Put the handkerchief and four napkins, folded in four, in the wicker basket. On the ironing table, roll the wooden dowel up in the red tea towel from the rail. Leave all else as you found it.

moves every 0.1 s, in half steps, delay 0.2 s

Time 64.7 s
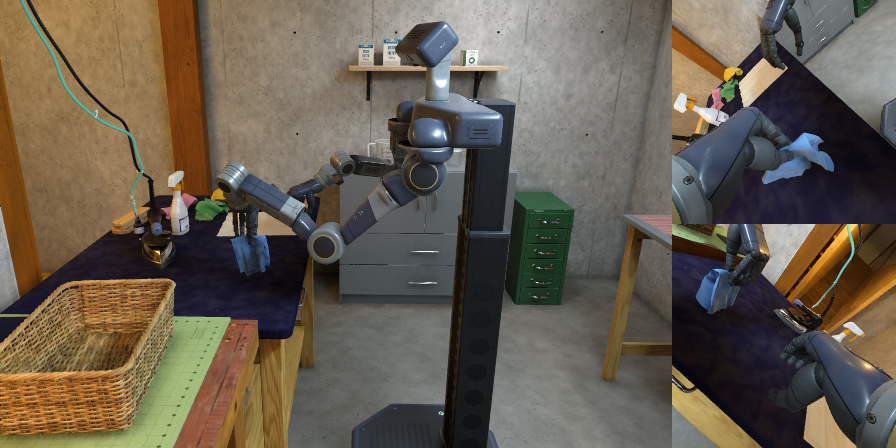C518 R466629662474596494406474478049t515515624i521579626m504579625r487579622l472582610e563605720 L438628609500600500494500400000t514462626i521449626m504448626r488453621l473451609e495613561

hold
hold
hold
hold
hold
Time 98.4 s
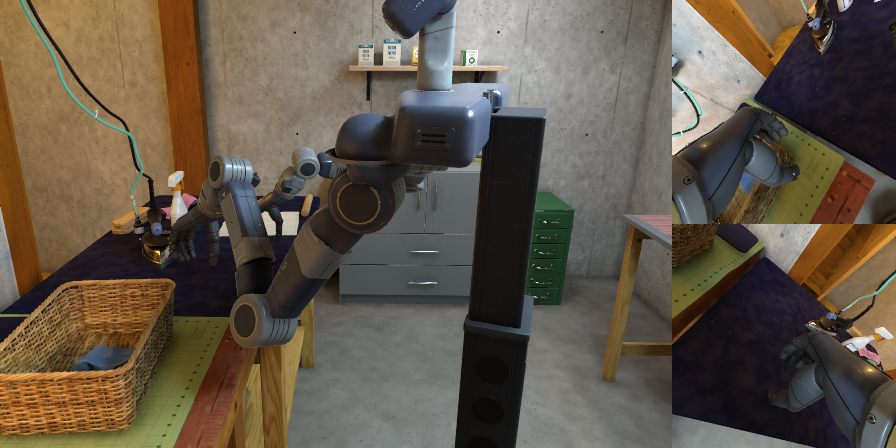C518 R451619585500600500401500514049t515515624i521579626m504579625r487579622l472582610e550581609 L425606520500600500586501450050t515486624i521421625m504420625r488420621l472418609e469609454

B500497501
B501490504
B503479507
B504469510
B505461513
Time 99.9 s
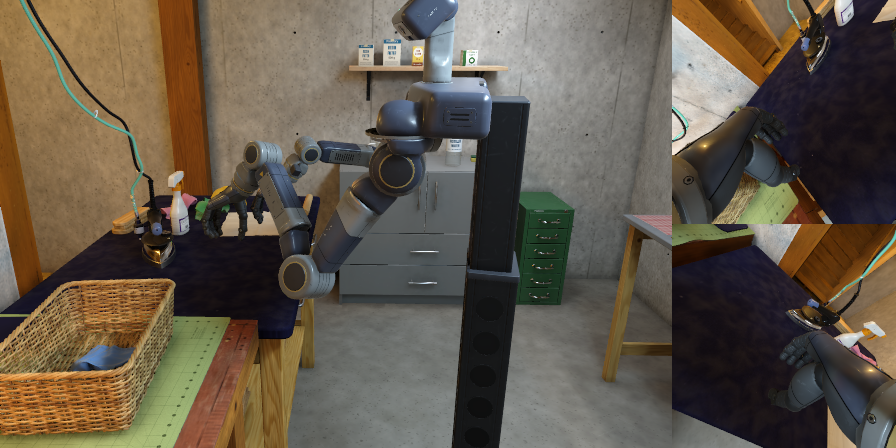C518 R450619629500600499400500500049t515515624i521579626m504579625r487579622l472582610e545581664 L433606561499600500593501462050t515486624i521421625m504420625r488420621l472418609e485609500

B504474509
B502485506
B500494502
B500496501
B501492501
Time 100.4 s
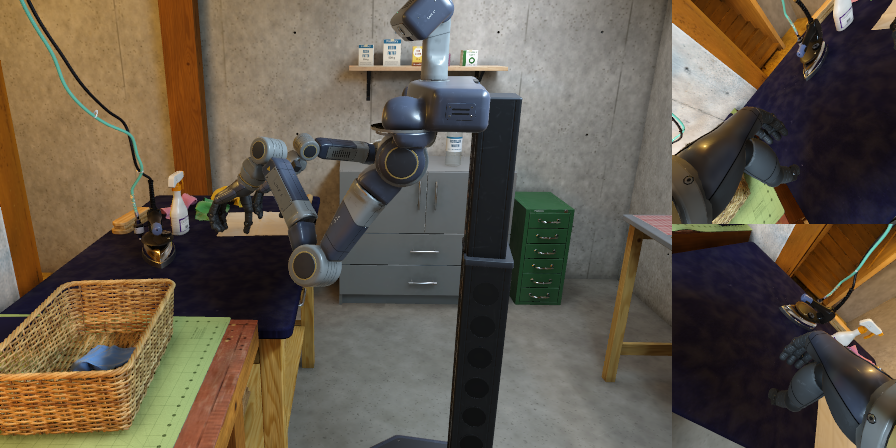C518 R448619640500600499400500496049t515515624i521579626m504579625r487579622l472582610e541581681 L434606571499600500594501466050t515486624i521421625m504420625r488420621l472418609e489610514

B502485502
B502478503
B503472505
B504467506
B504462506
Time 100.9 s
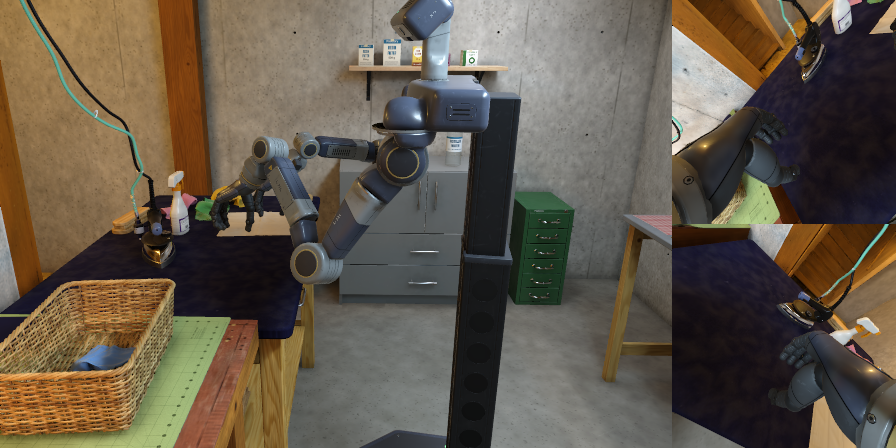C518 R448618646500600500400500495049t515515624i521579626m504579625r487579622l472582610e541581687 L435606577500600501594501467050t515486624i521421625m504420625r488420621l472418609e490609520

B504458507
B505454508
B506450508
B506445508
B507442509
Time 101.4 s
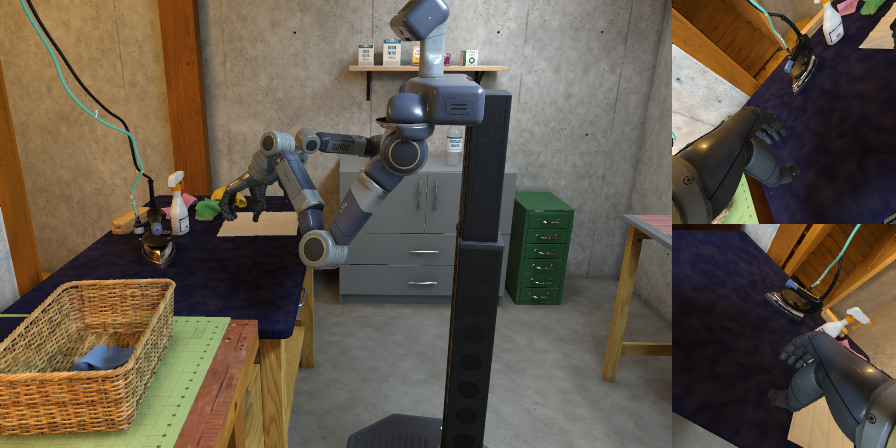C518 R448618669500600500400500492049t515515624i521579626m504579625r487579622l472582610e539581714 L437606599499600501595501469050t515486624i521421625m504420625r488420621l472418609e493609545

B507440510
B507439510
B507437511
B508436511
B507436510
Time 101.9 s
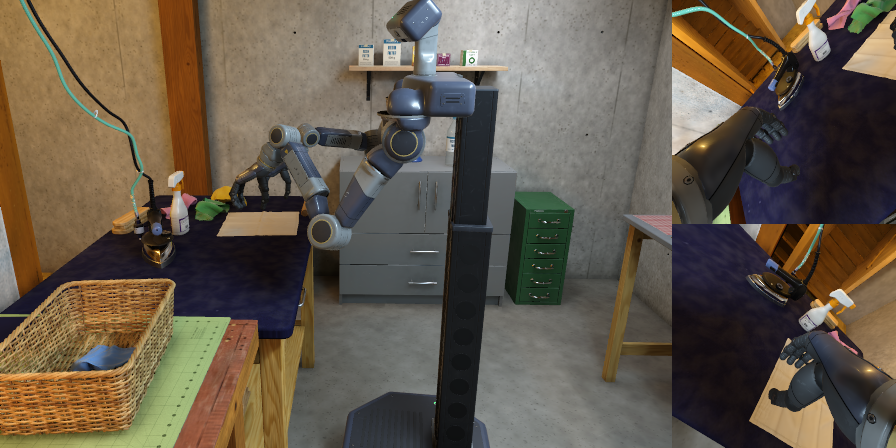C518 R447619696500600500401500489049t515515624i521579626m504579625r487579622l472582610e537581740 L438606626499600500596501473050t515486624i521421625m504420625r488420621l472418609e496609570

B507436510
B507437510
B507439510
B507442510
B507444509
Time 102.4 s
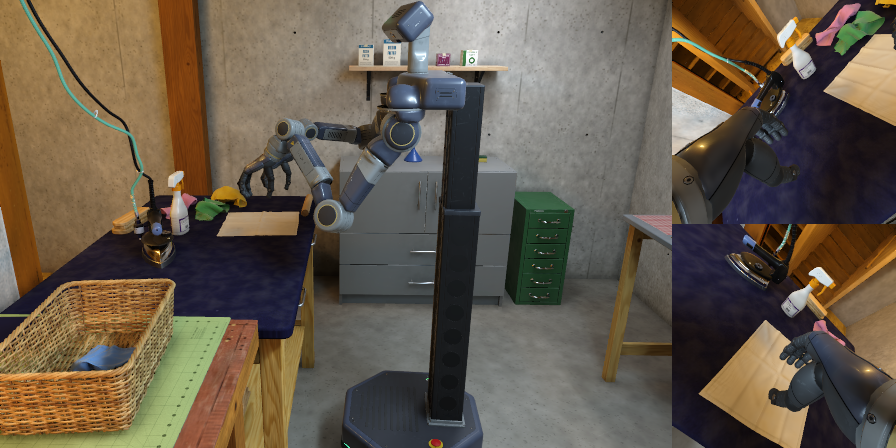C518 R444619730500600499401500485049t515515624i521579626m504579625r487579622l472582610e531581782 L438606660499600500597501477050t515486624i521421625m504420625r488420621l472418609e499609610

B506447508
B505451508
B505456508
B505460507
B504465506
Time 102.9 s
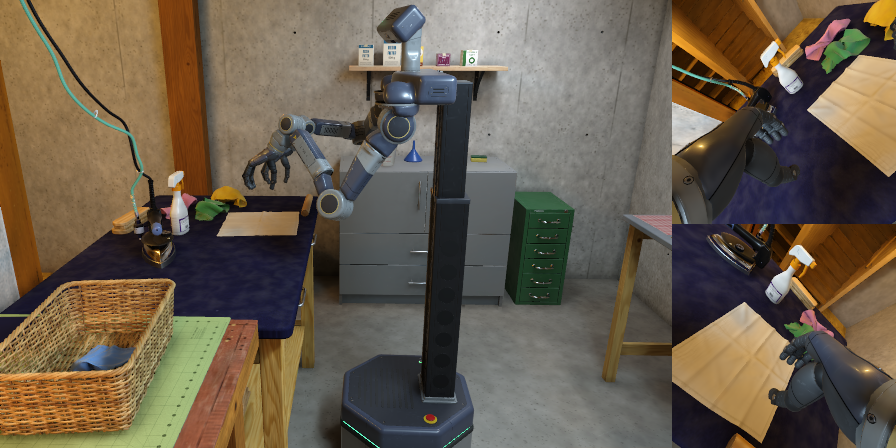C518 R441619753500600499402500482049t515515624i521579626m504579625r487579622l472582610e527581805 L437606682499600500598501480050t515486624i521421625m504420625r488420621l472418609e499609632

B503471505
B502476504
B502482503
B501488502
B501494501
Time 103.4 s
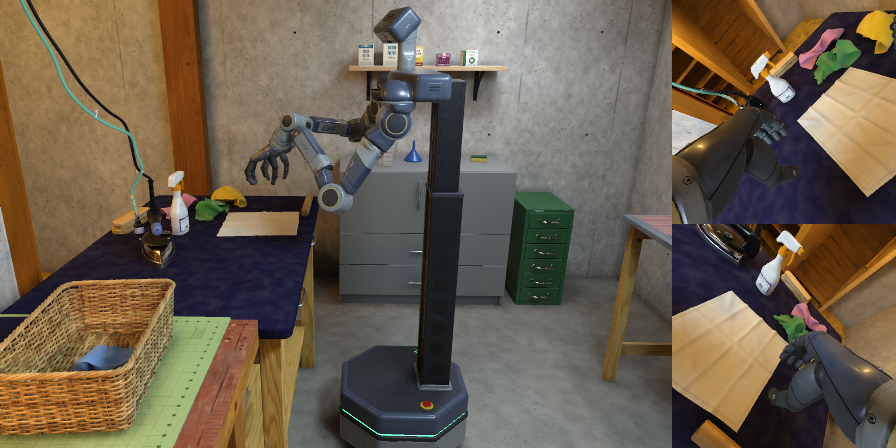C518 R439619768500600499402500480049t515515624i521579626m504579625r487579622l472582610e523581824 L436606697499600500598501482050t515486624i521421625m504420625r488420621l472418609e500609651

hold
hold
hold
hold
hold
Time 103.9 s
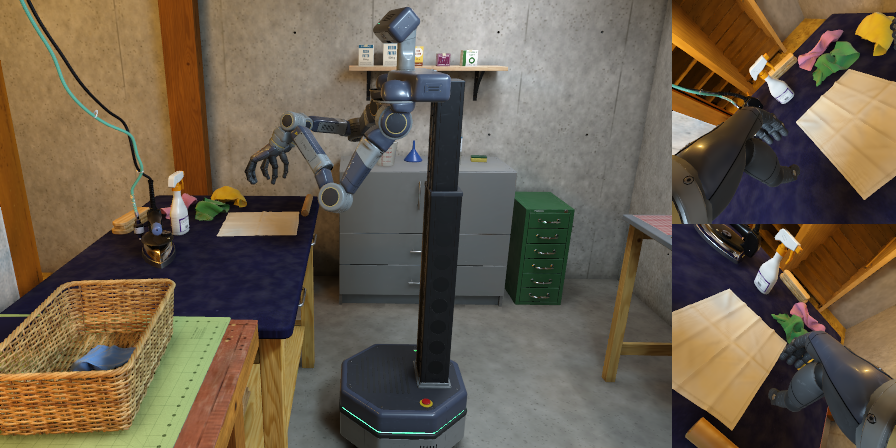C518 R438618768500600500402500479049t515515624i521579626m504579625r487579622l472582610e523581825 L436606698499600500598501482050t515486624i521421625m504420625r488420621l472418609e499609652

hold
hold
hold
R501502497 L502504499
R490520494 L494532510
